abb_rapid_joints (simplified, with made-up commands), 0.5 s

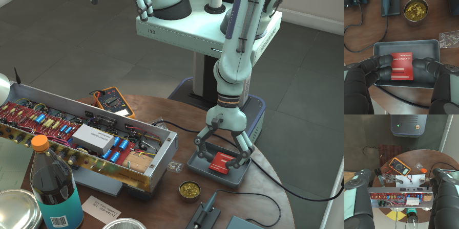R joints -26 23 7 84 -51 102 -86, 528 -66 358, 0 0 -100, 0 100 0, 152, tips 0 -92 177, 15 90 178, -15 90 178. L joints -11 39 -26 110 -61 9 136, 667 341 21, 42 13 -90, 5 -99 -12, 44, tips 0 36 159, 15 -28 159, -15 -34 160. Torso joints 412. Camera 1426 608 949, -64 -36 -68, -48 88 -1
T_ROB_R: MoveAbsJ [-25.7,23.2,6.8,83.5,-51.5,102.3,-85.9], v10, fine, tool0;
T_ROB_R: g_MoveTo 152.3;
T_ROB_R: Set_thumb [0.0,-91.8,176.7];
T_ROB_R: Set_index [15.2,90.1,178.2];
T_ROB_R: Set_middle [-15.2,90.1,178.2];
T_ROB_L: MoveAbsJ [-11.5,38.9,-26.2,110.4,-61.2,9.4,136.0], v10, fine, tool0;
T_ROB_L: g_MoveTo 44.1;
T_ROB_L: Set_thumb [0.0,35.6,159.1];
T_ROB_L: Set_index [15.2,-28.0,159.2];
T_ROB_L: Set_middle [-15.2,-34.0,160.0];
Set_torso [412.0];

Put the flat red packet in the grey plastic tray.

T_ROB_L: MoveAbsJ [-12.6,40.5,-28.2,110.4,-61.0,7.3,137.7], v20, fine, tool0;
T_ROB_L: g_MoveTo 28.9;
T_ROB_L: Set_thumb [0.0,32.8,157.8];
T_ROB_L: Set_index [15.2,-27.7,159.1];
T_ROB_L: Set_middle [-15.2,-30.6,158.6];
